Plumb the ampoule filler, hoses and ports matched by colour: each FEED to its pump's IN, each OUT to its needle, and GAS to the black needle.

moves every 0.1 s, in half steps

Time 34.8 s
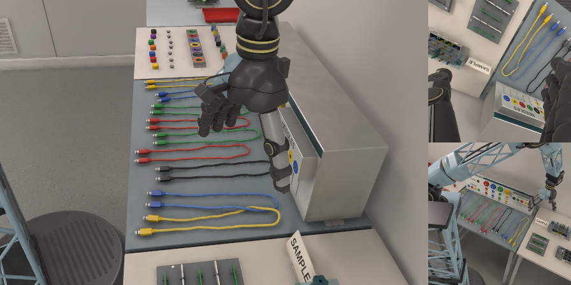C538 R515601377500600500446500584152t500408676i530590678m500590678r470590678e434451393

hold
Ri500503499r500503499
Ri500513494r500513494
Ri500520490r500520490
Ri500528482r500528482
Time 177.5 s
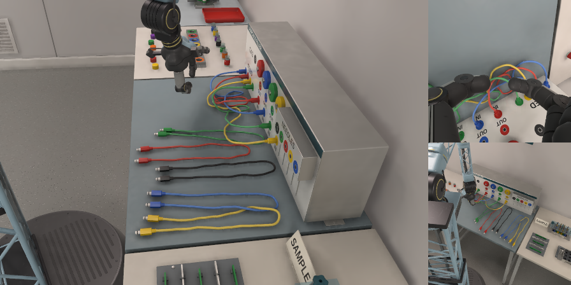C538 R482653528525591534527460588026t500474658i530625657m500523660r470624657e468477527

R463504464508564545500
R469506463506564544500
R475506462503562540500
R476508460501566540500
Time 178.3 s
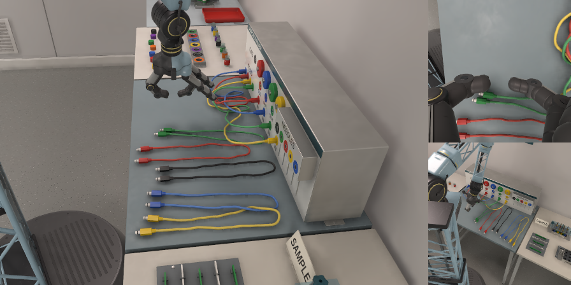C538 R469657510494598521600504507026t500474658i530625657m500523660r470624657e481475479

R476510458483580540500
R475510456481578538500
R473510454476578537500
R475510454472578534500
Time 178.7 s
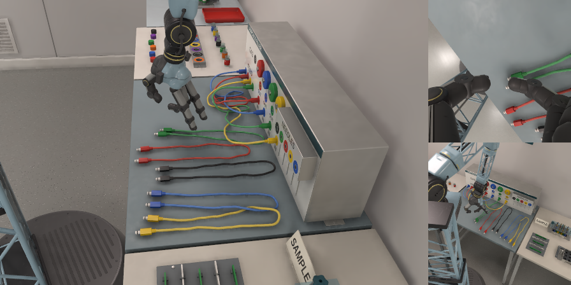C538 R463659500477596514580527446026t500474658i530625657m500523660r470624657e483478472

R475512454467576533500
R472512450465576531500
R470512447461574530500e505522548
R469512443460570526500e504526554
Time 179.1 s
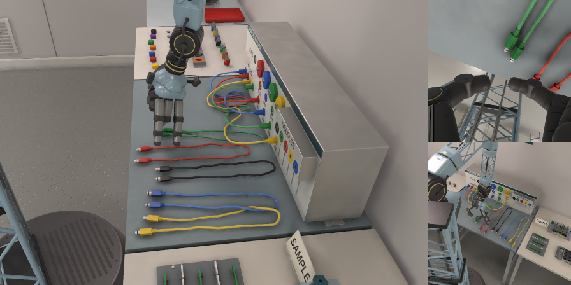C538 R456662488460591507529519406026t500474658i530625657m500523660r470624657e484482479

R469512441460564524500e503530558
R472512448465552519500e503532548
R476510458472536513500e503528536
R484506470483520507500
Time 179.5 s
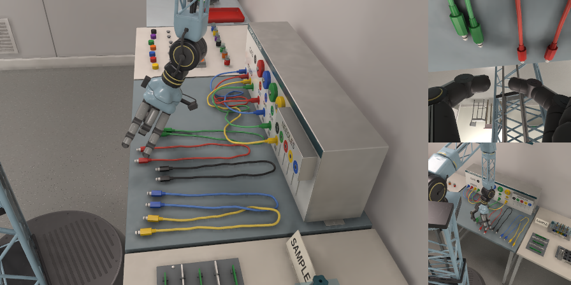C538 R450664478450587502492498400026t500474658i530625657m500523660r470624657e485488487

R494504489493506503500
hold
R500500500
hold
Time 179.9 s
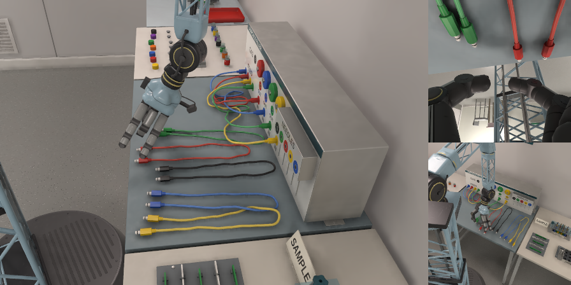C538 R450664477449586501491496401026t500474658i530625657m500523660r470624657e485489489

R503504507
R510512519500500498500
R516520532
R520526539500500498500
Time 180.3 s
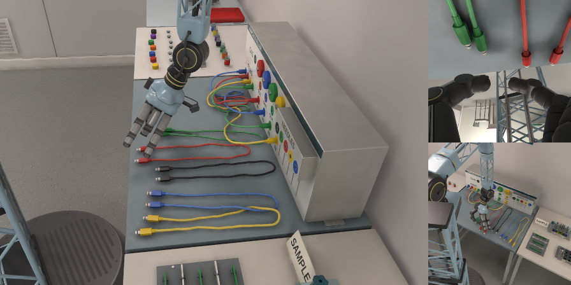C538 R452667482450587501491496401026t500474658i530625657m500523660r470624657e485491492

R520534539499500496500
R517538536
R512538522501500496500
R508534509
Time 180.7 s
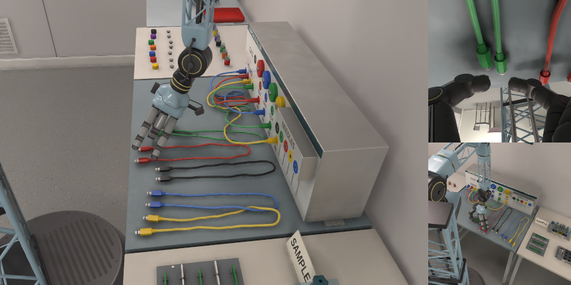C538 R456675488452588501491496401026t500474658i530625657m500523660r470624657e485499497

R510524500
R518514497
R528510497502498500500
R534506496i500496504
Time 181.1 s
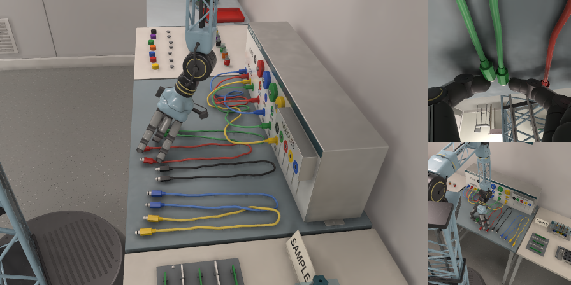C538 R460678488452588499490494401026t500474658i530629653m500523660r470624657e485502499

R534502496i500495505
R526502495i500493506
R516502497i500493507
Ri500492507
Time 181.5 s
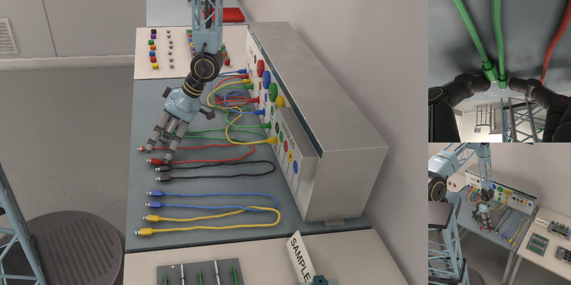C538 R464678487453588499490494401026t500474658i530628654m500523660r470624657e485503499

R504504499i500492507
Ri500491508
Ri500491508
R506502497507500503500i500490509
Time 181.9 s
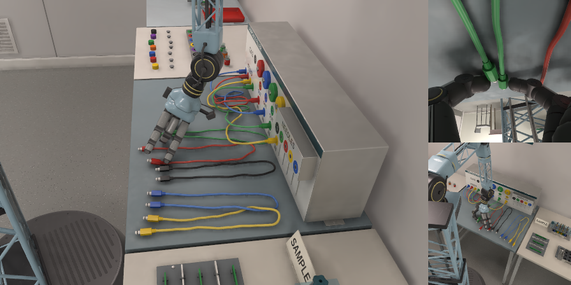C538 R464678487452588499489493401026t500474658i530628654m500523660r470624657e485503500

R509498494508504509500
R511500492508504509500i500489509
R507506493507502505500
R503508495
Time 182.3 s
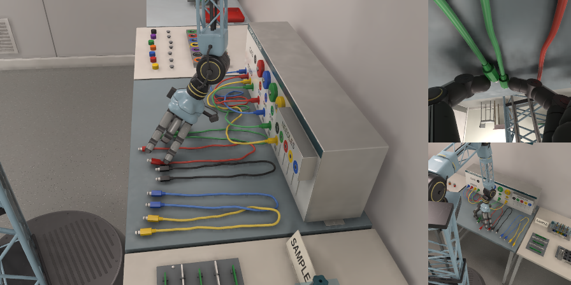C538 R466677486449586501486492401026t500474658i530624657m500523660r470624657e486504498

hold
hold
R502506498
Ri500491507
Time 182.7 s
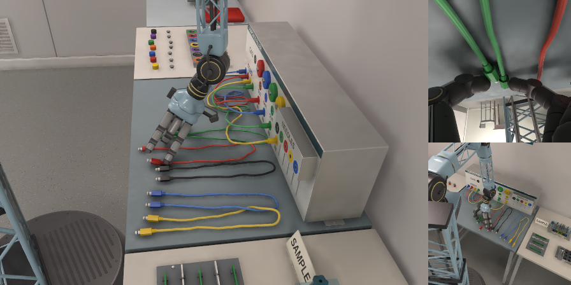C538 R466677486449586500486492401026t500474658i530624657m500524660r470624657e485504499

R501506496i500498502m500498500
R502506491510492500500i500500501m500495500
R504504487511490502500i500501500
R502504487t500504498i500498502m500494497r500499501
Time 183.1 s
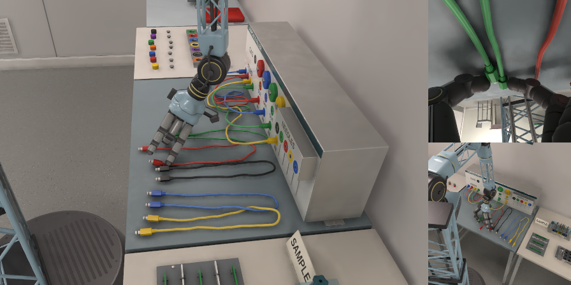C538 R467677485449586499489493401024t500474658i530627655m500521661r470624657e486504498

R500504490t500513494i500494505m500482490r500494505
R501504494506498501500t500522489i500491508m500471481r500493506
Rt500524486i500489509m500466475r500492506
Rt500522488i500488510m500470479r500492506
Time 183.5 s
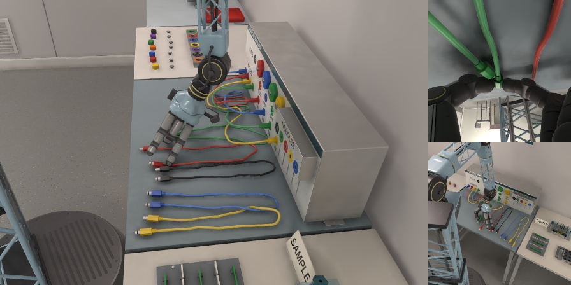C538 R467677484449586498489492401010t500480657i530623658m500513656r470617663e485504499

R500504500t500523486i500488510r500492506
R498500500t500524485i500487510m500470480r500492505
R498494502t500525484i500488509m500469479r500492505
R498484502t500525483i500490508m500468478r500492505
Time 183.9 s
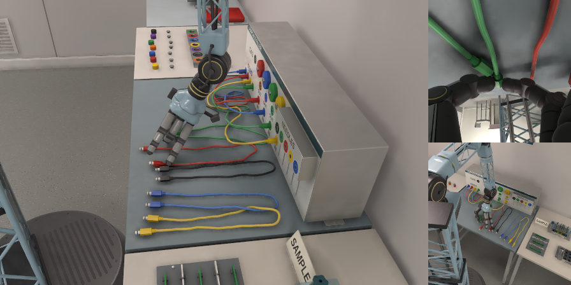C538 R467676484449586499490493401009t500481659i530619662m500513658r470607670e485503498

R498480500t500526482i500492506m500467476r500492505
R498486500i500492506m500466475r500492505
Rt500526481i500492505r500493504
Rt500526481i500492505m500465474
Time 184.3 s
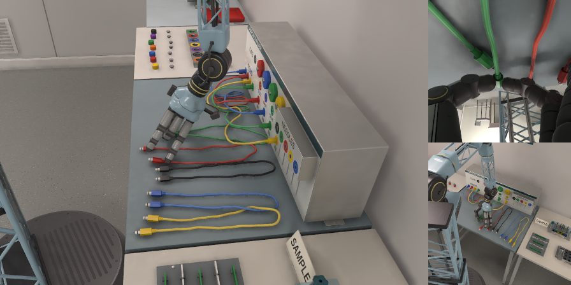C538 R467673484448586501490495401008t500482660i530611668m500513659r470598675e486500496

Ri500492505
Rt500527480i500492505
R500500500
R502484500504496499500
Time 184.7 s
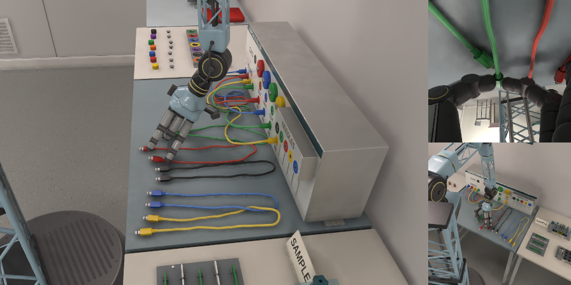C538 R467673484448586501490495401008t500482660i530607670m500514660r470597676e485500496

R504464501506492497500i500493504m500464472
R508452500514472489500
R510446498527450483500i500496502e491424453
R518450499533436480500e491424439
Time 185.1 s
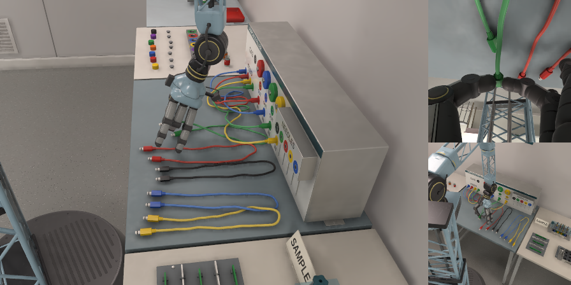C538 R469662484457590501518509402008t500482660i530601674m500514660r470597676e484488491

R528458499532428478500e488432445
R535470500528424476500i500497501e488448457
R535478502524424475500e489458461
R536482499520422476500
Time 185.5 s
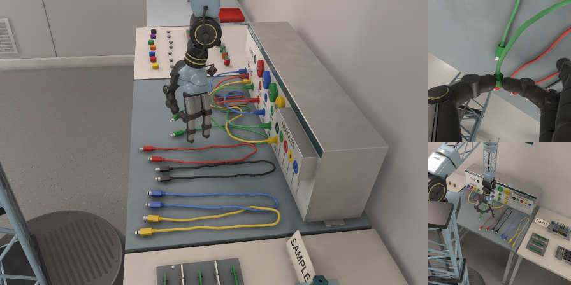C538 R477656484474597500571519432008t500482660i530597675m500514660r470597676e481475481

R538486499518420476500i500497501
R536488499514420475500
R535492500510420476500
R535492502506420477500
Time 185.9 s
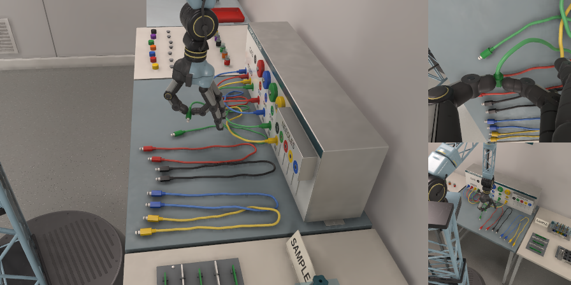C538 R486654483493600499599507489008t500482660i530595676m500514660r470597676e479470479

R537494501501418475500
R535494500498418476500
R535494500496420476500
R535494500491424475500
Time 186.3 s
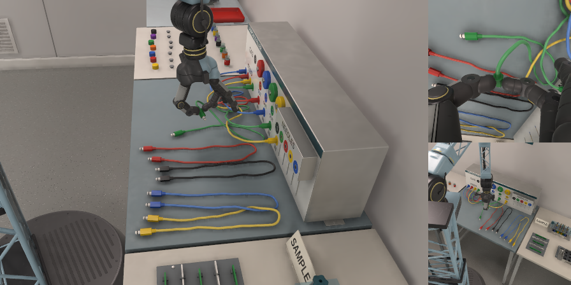C538 R494653483511599500586490549008t500482660i530595676m500514660r470597676e477469492

R535494500487426476500e477520626
R535494502482428479500e475526617
R535494500480430479500e473534615
R536496497478432478500e466548624
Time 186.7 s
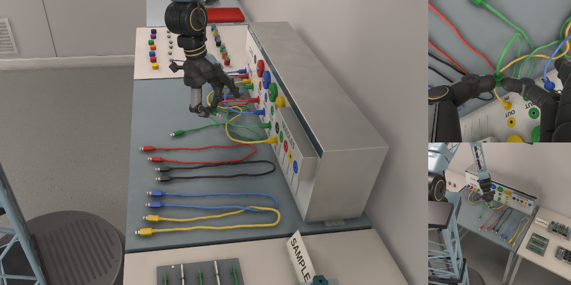C538 R502651483527596499545488588008t500482660i530595676m500514660r470597676e473474515

R536498499476436478500
R539498501474438479500
R545498500471436477500
R551500499467436478500
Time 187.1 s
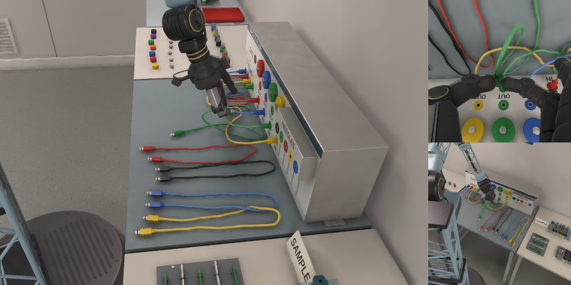C538 R510651483541591498502501600008t500482660i530595676m500514660r470597676e464488540

R563506498472450481500
R577512498481468487500
R569518497490484492500
R550518497
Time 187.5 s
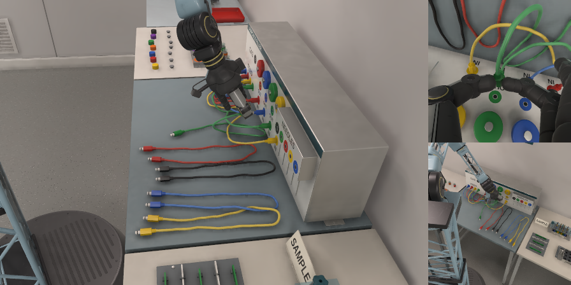C538 R526654483550587498475517595008t500482660i530595676m500514660r470597676e460502550

R524512500
R508502500
hold
hold
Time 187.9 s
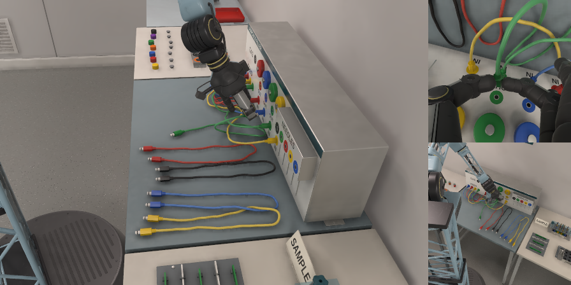C538 R528654483551586498475517595008t500482660i530595676m500514660r470597676e461504549

R481498497
R459494498
R436492508500504500500
R423494525502508500500
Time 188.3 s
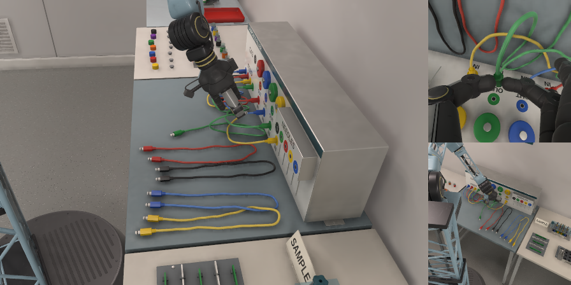C538 R518653484551586497477516596008t500482660i530595676m500514660r470597676e458503553

R421502547504510499500
R429508564506514501500
R435514575508518500500
R439516577508520500500
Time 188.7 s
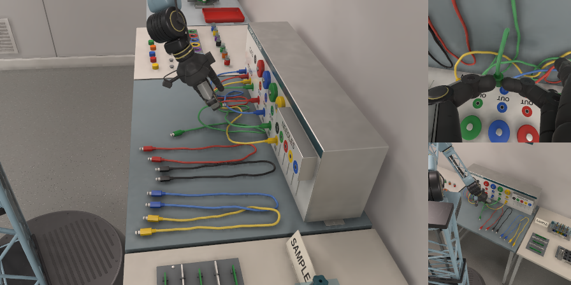C538 R502655499550586496489511599008t500482660i530595676m500514660r470597676e447502564

R439516579508520500500
R440514580508520500500
R437514579508522500500
R437514579510522500500
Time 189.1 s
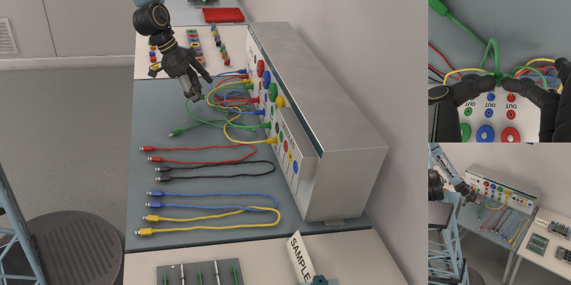C538 R489658516550587493505505600008t500482660i530595676m500514660r470597676e433500574

R439514579510520500500
R439516579508520500500
R441526576508518499500
R446536569508516499500
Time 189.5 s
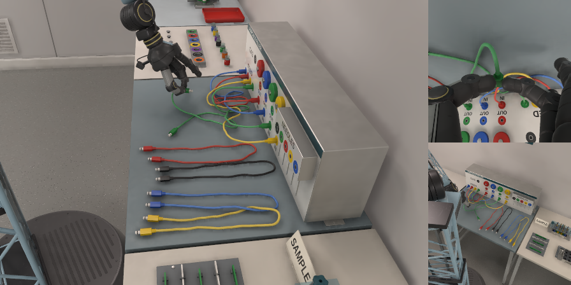C538 R475663533549587492520498598008t500482660i530595676m500514660r470597676e418499583

R461556550506512499500
R479570530504510499500
R490562514
R496542503
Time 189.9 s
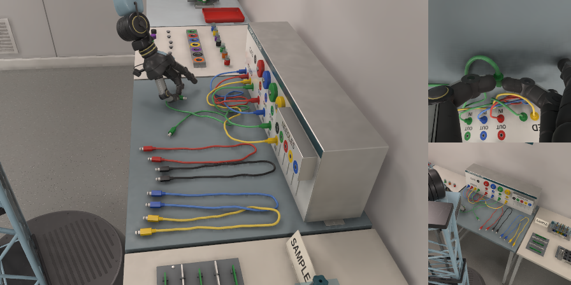C538 R471675538550586492527493596008t500482660i530600673m500514660r470597676e411510587

R498530498
hold
hold
hold
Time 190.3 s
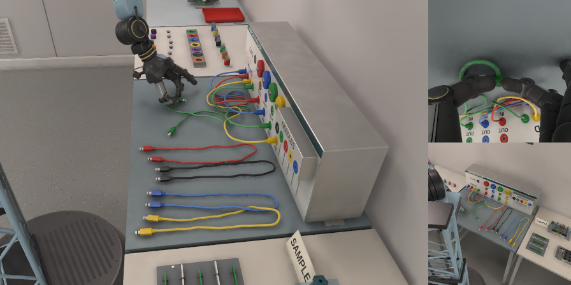C538 R471676538550587496527489596008t500482660i530602672m500514660r470597676e416511585

hold
R502514502t500516490i500496502m500477487
R500516502t500502499i500499500m500497499
Rt500499500i500500501m500500499
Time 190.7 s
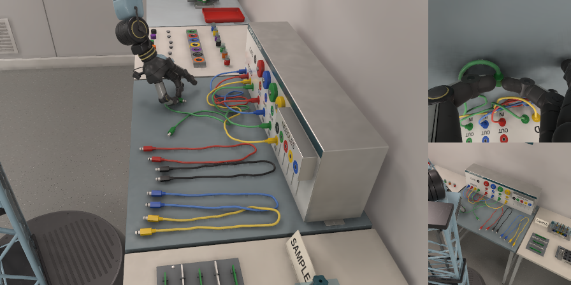C538 R471677538550587496527489596008t500482660i530604671m500514661r470597676e416512585

R500516502i500499501m500501499
Rt500498500i500497502
Rt500498500m500501500
Rt500494500i500495503m500504500
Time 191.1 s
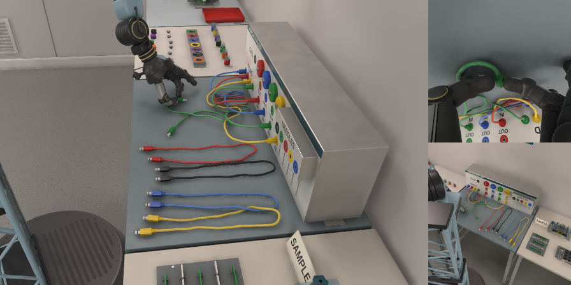C538 R471677538550587496527489596012t500480660i530606670m500516660r470597676e416512585

Rt500491499i500504497m500509500r500513492
Rt500494498i500512492r500517490
Rt500498498i500514491m500504500r500516490
Rt500501499i500512491r500516489
